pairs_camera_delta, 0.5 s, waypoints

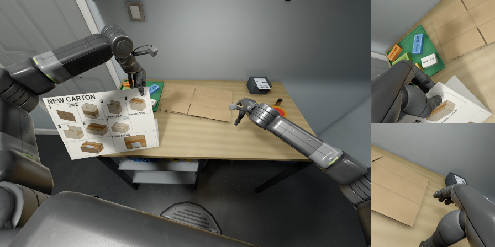R 261 -51 694, -10 36 93, 28 -89 37, 96, tips 15 -12 123, 21 106 124, 4 106 125, -13 107 122, -28 104 102. L -190 -139 614, 0 85 53, -1 53 -85, 0, tips 17 -38 123, 21 -51 126, 4 -50 124, -12 -47 122, -27 -48 109. Base. Head 14 52. Camera 644, 0 -62 -79

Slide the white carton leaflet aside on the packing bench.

R: position x=+1 y=+0 z=+0 thumb thumb_x=+0 thumb_y=+0 thumb_z=+0 index index_x=+0 index_y=+0 index_z=+0 middle middle_x=+0 middle_y=+0 middle_z=+0 ring ring_x=+0 ring_y=+0 ring_z=+0 little little_x=+0 little_y=+0 little_z=+0 | L: position x=-2 y=+0 z=+0 rotation rx=+0.0 ry=-0.2 rz=+0.3 grip=+8 thumb thumb_x=+0 thumb_y=+7 thumb_z=+0 index index_x=+2 index_y=-11 index_z=+0 middle middle_x=-1 middle_y=-8 middle_z=+0 ring ring_x=+0 ring_y=-8 ring_z=+0 little little_x=+0 little_y=-9 little_z=+0 | base forward=+0 left=+0 turn_left=+0.0
